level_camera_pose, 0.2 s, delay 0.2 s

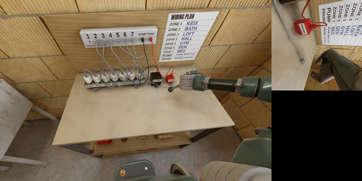R 376 501 443, 72 69 4, 1 -6 100, 17, tips 15 25 124, 15 69 125, 6 44 74, -10 40 66, -21 39 59. Base. Head -9 52. Camera 582, 0 79 61, 100 0 0
R594625361572569504501494600017t500500500i500500500m500500500r500500500l500500500 B500500500 E500500

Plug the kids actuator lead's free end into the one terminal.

R595638366574568502507490599017
